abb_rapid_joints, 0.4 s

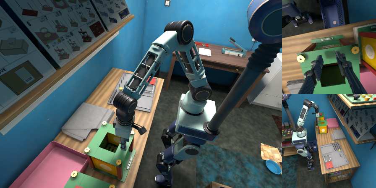R joints -14 30 44 105 -24 54 65, 340 357 264, 0 2 -100, -6 100 2, 37. Torso joints 424. Base. Camera 210 686 928, 16 -71 -68, -96 -28 7
MoveAbsJ [-14.4,29.7,43.8,105.3,-24.2,53.9,65.0], vmax, fine, tool0;
g_MoveTo 37.2;
Set_torso [424.2];
Set_base [0.0,0.0,0.0];

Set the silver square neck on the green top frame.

MoveAbsJ [5.4,18.1,48.1,121.4,-17.7,47.2,49.7], vmax, fine, tool0;
g_MoveTo 77.2;
Set_base [0.0,-0.1,0.0];
